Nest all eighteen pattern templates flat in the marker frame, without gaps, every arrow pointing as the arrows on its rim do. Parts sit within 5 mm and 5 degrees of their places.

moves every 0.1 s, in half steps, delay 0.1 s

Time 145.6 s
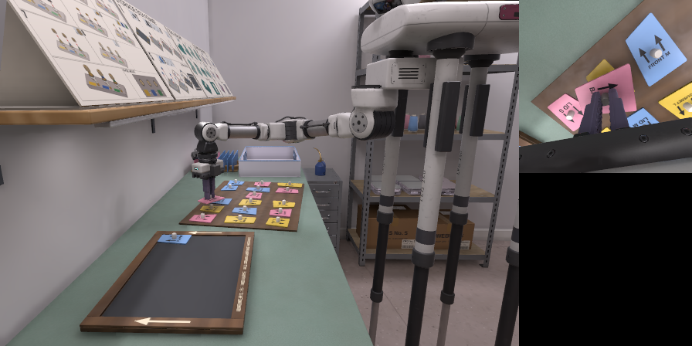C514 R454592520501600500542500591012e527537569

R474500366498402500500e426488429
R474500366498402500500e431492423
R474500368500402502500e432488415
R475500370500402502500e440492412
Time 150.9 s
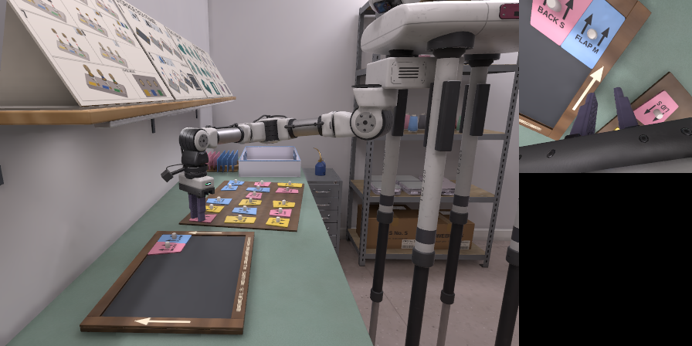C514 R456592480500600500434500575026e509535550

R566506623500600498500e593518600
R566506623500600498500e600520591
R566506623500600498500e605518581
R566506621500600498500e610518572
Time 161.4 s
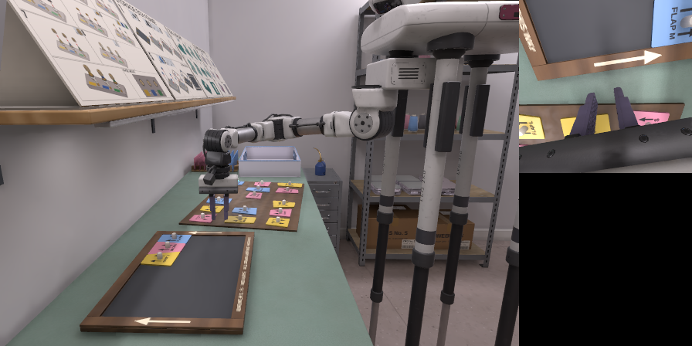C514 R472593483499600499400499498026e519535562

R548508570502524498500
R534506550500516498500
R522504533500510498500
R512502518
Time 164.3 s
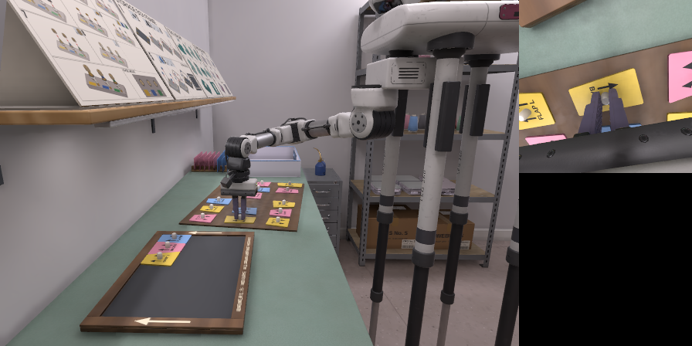C514 R484600501500600500401500516012e535538576

R499464490e490480497
R495466471e475478487
R492472453500498500500
R486482430500494500500
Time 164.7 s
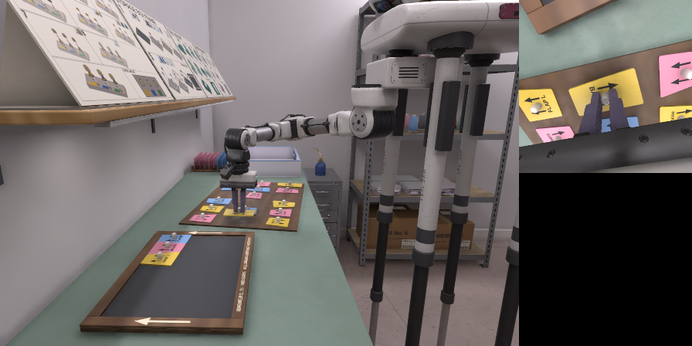C514 R484593497500600500401500516012e530534573

R482490411500492500500
R482498399500490500500e426500427
R480504395498490500500e431498423
R482506401498490502500
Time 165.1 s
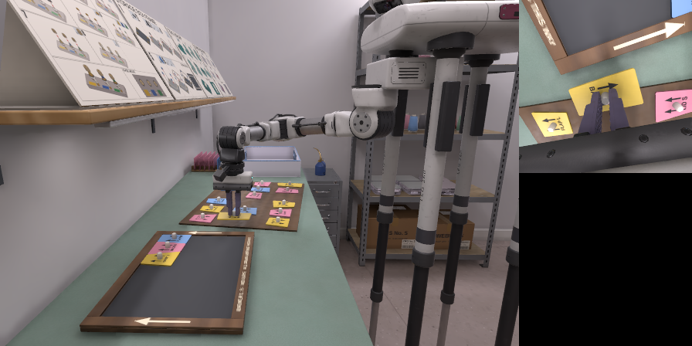C514 R480591478501600501400501510012e516534558

R484508414500490502500
R489508436
R493506459500496500500
R496502479
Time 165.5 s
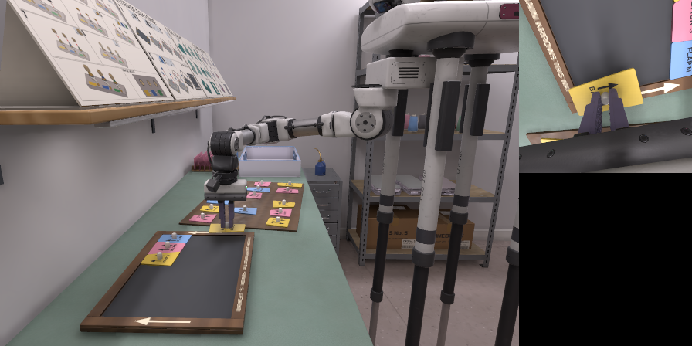C514 R477593462500600501400500504012e508535547

R497500490498498500500
hold
hold
hold
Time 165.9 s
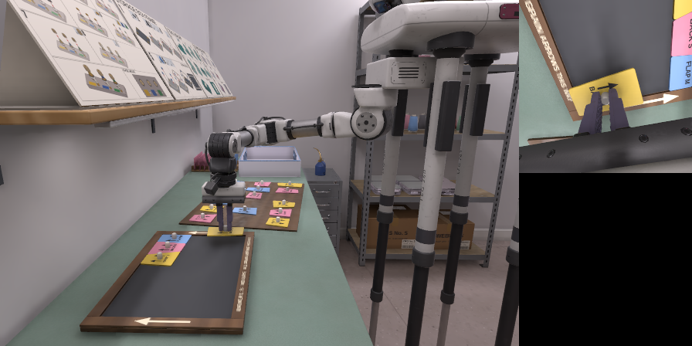C514 R477593460500600500400500503012e507536546

R500508502
R502516502502500500500
R502522502
R500524500
R500522500
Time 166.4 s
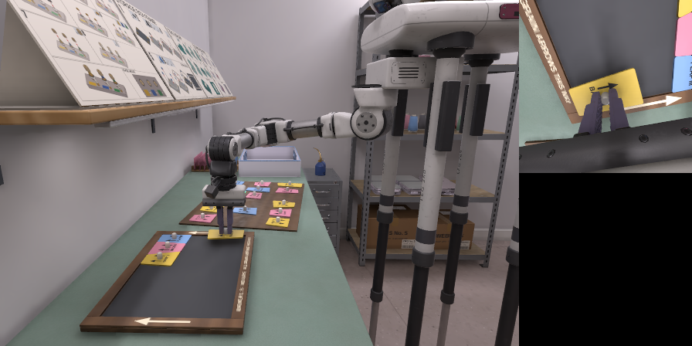C514 R477596460500600501400500503012e507538545

R500516500
R502508502
R505502505
R505500505e501492506
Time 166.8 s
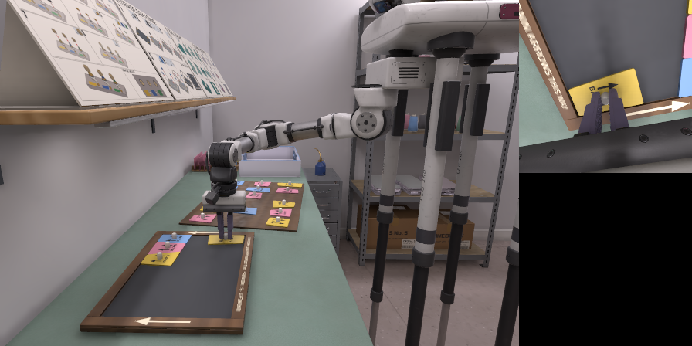C514 R477599460500600501400500503012e508539546

R505500505
hold
hold
R502500502502500500514
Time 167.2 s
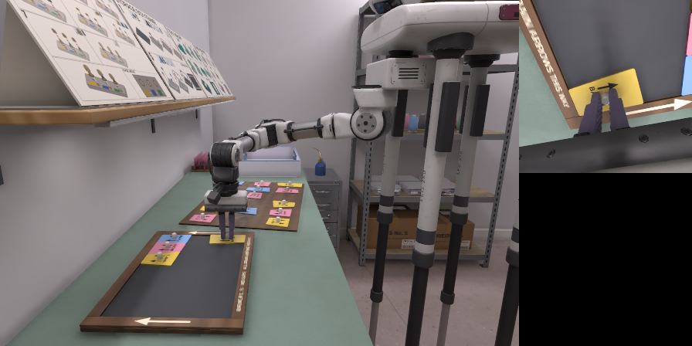C514 R478599461500600500400500503012e508538547

hold
hold
hold
hold
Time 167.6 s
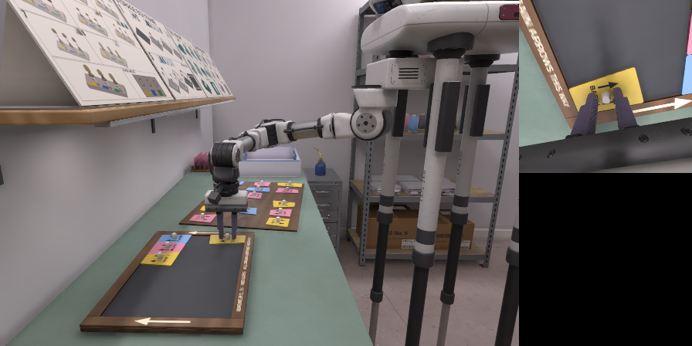C514 R478599461500600501400500503026e508538547

hold
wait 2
R500492500
R500484500
R500474504
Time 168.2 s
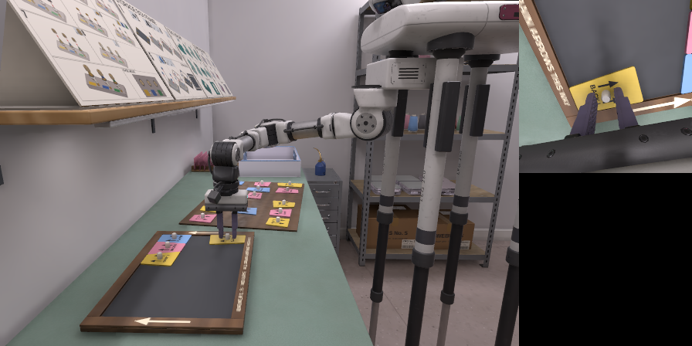C514 R478598461500600501400500503026e508537547

R499470510
R494470530498500500500
R490476551
R485484579500502500500e536486555
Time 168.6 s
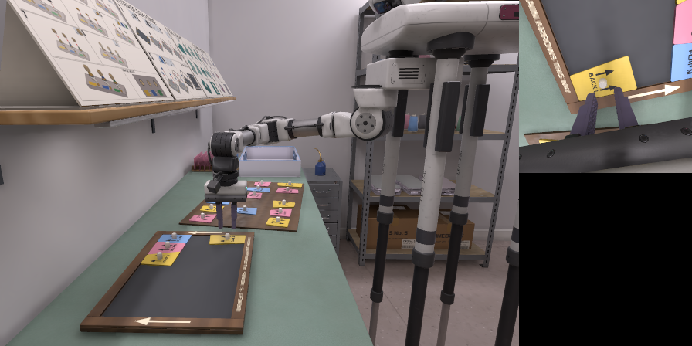C514 R477592465500600500400500503026e509535549

R482490599500504500500e548490566
R478496618500504500500e560490574
R477502628500504500500e566494572
R476506634500504500500e569496567
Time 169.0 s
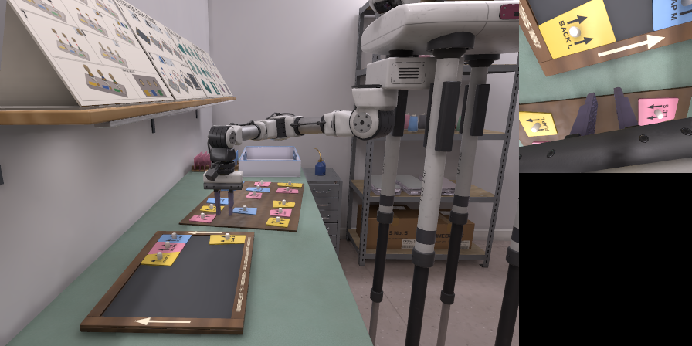C514 R472591490500600500400500506026e523533566

R476508636500504500500e570502559
R474508636500504500500e563500548
R474508636500504500500e556498539
R474510632502504500500e552498534
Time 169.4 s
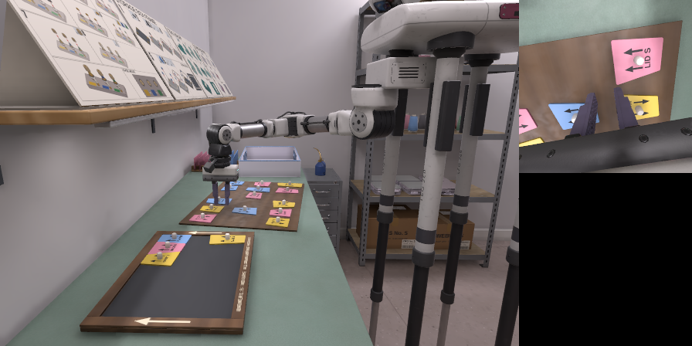C514 R468592515500600500400500508026e533533575

R477508626502506500500e541498525
R478508614e536498520
R480508598500504500500e523496513
R486506569
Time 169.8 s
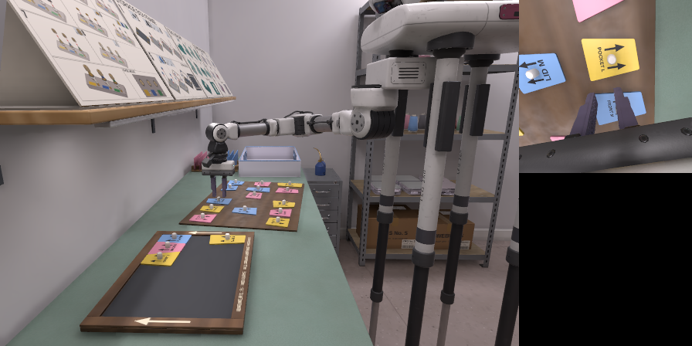C514 R462594543500600500401500512026e544533582

R493504543
R495502522
R497500512
hold
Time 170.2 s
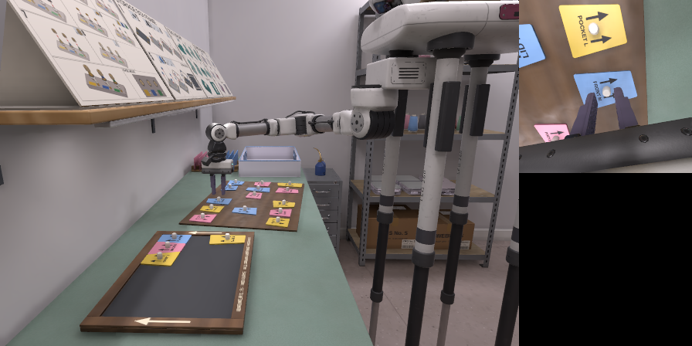C514 R461595549500600500401500512026e545533583

hold
hold
R500508500
R500516500
R500524500
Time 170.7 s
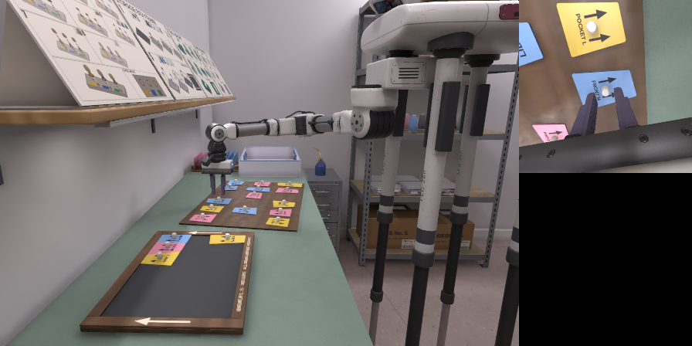C514 R460596549500600500401500512026e545534582

R500526500
R500522498
R500516498
R500508500
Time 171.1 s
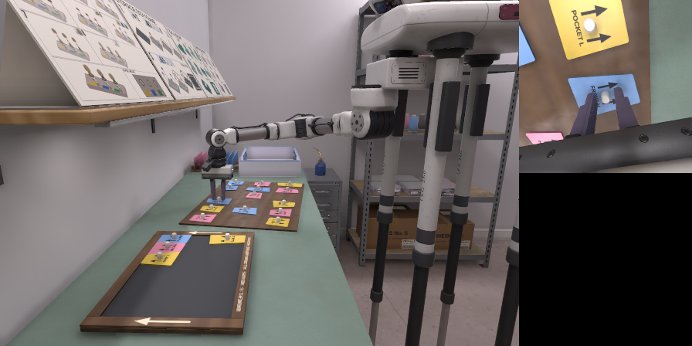C514 R460601549500600500401500512026e545536582

hold
hold
R500500500500500500474
hold
hold
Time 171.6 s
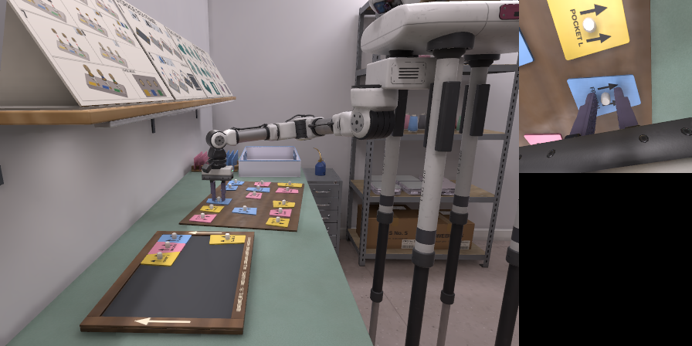C514 R460601549500600500401500512020e545536582

hold
hold
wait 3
R500490500
R500478500
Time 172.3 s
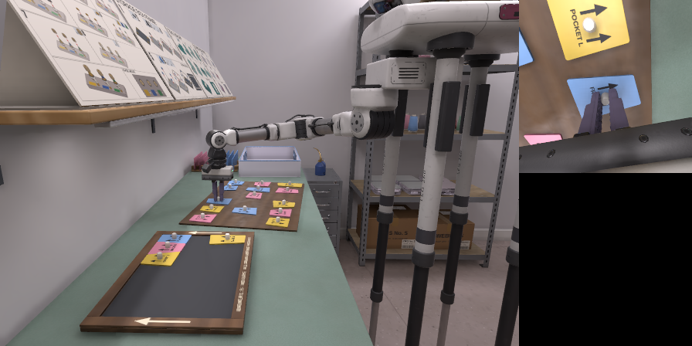C514 R460601549500600500401500512012e545536582

R500468496
R501464490
R506466470e492478499
R508472447e488478497
